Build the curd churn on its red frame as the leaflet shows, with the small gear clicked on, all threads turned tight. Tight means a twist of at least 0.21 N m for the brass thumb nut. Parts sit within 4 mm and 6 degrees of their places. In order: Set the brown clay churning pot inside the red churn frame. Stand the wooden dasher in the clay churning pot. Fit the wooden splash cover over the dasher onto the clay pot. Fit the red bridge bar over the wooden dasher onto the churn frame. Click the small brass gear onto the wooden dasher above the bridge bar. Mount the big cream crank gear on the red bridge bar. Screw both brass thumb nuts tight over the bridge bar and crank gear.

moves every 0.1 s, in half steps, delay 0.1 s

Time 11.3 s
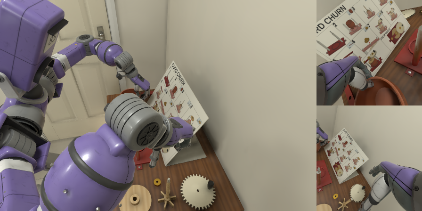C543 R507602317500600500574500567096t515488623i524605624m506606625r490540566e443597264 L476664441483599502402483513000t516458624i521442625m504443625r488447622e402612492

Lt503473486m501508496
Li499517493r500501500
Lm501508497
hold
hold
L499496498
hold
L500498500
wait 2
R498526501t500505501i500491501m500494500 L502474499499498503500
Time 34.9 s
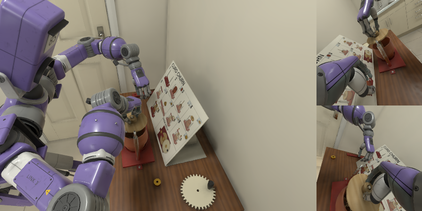C543 R473640380505600507547491588025t514525624i523565625m505566625r490543556e460605281 L477652432500600500447500585024t515473624i521434626m504433626r487434621e404615491

R500530500
R500522500
R500518500
R500516500
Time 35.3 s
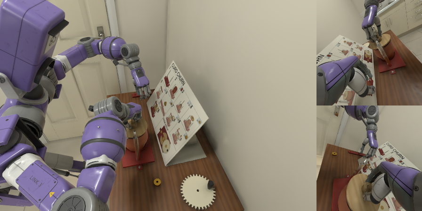C543 R473647380505600507546491588025t514525624i523565625m505566625r490543556e460609280 L477652432500600500447500585024t515473624i521434626m504433626r487434621e404615491

R500514500
R500508500
hold
hold
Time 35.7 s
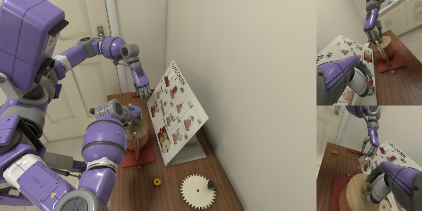C543 R473650380505600507546491588025t514525624i523565625m505565625r490543556e460611280 L477652432500600500447500585024t515473624i521434626m504433626r487434621e404615491

R500498500t501512497i500494498m500494497
Rt501500500i500499500m500499500
R500498500t500499500i500501500m500501500
Rt500499500i499502500m500502500
Rt500499500i500503500m500502500
Rt500498500i500503500m500503500
Rt500492500i500509500m500509500r500498504
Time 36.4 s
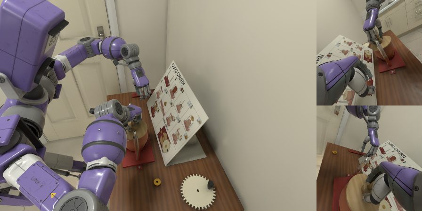C543 R473650380505600507546491588031t515522624i523568625m505568625r490543556e460610280 L477652432500600500447500585024t515473624i521434626m504433626r487434621e404615491

Rt500494500r500497506
Rt500497500i500506500m501506500r500497507
Rr500499506 Lt500503501i500496501m500499500
Rr500500504 Lt500513502i501484502m500490501r501508495
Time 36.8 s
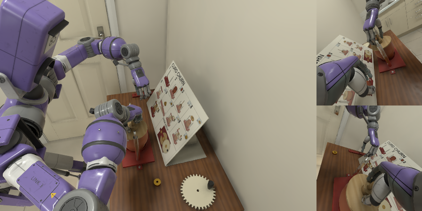C543 R473650380505600507546491588045t515516624i523576625m506577625r490540562e460610280 L477652432500600500447500585024t515473624i521434626m504433626r487434621e404615491

Lt500527501i502471501m501477502r502522480
Rr500500501 Lt500533498i502469498m502468500r502527458
Rr500500501 Lt500527497m502471498r500516458
Li501488497r500502471
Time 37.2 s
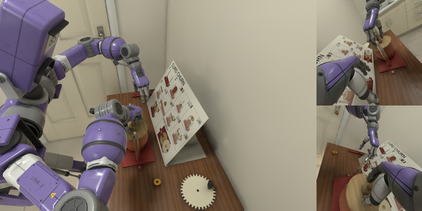C543 R473650380505600507546491588045t515516624i523577625m506577625r490540566e460610280 L477652432500600500447500585091t515507624i523399626m506401626r489461581e404615491

Lr501498486
Lr501500493
hold
R500498500 L501500502t500494501i500502500m500502500
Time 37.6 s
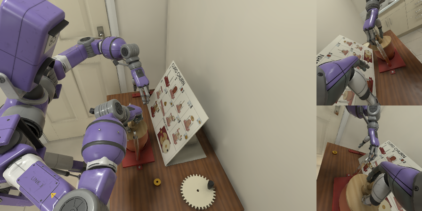C543 R473650380505600507546491588045t515516624i523577625m506577625r490540566e460610280 L477652432500600500447500585096t515512623i524394624m506394625r490460567e404615491

R500474500 L501508523500506500500t500489501i500507501m500508500
R500446500 L501516552500514500500t500486501i500512501m500513500
R500430500 L502524580500524500500t500494500i500513500m500513500
R502428499e497460503 L506530597500528500500t500495500i500506500m500506500
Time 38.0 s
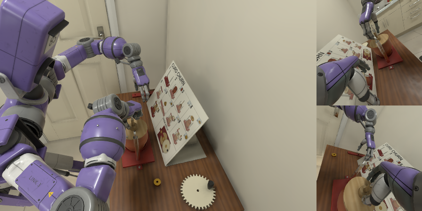C543 R473642380505600507546491588045t515516624i523577625m506577625r490540566e460608280 L477654440500600500453500588080t515500624i523404625m506404625r490460566e402616492

R519446494498508501500 L507532603500530500500t500497500
R541466484498518501500 L507534607501532502500t500498500i500501500m500501500
R561486473497526503500 L515538600501528502500e532508487
R573496460497532503500 L525542593502520499500e545506483
